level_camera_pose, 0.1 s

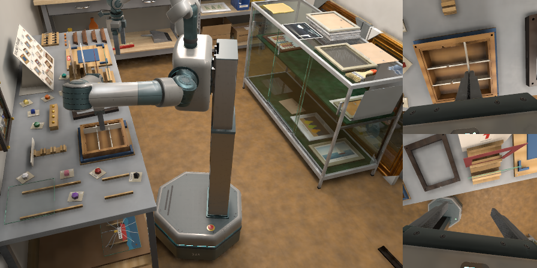R -443 936 1942, 0 100 0, 5 0 100, 128. L -468 1117 1430, 0 100 0, -30 0 95, 3. Base. Camera 1190, 1 63 78, 100 -2 0
R389734735500600500505500600128 L383779608500600500470500595003 B500500500

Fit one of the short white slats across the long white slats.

L383781607500600500470500595000
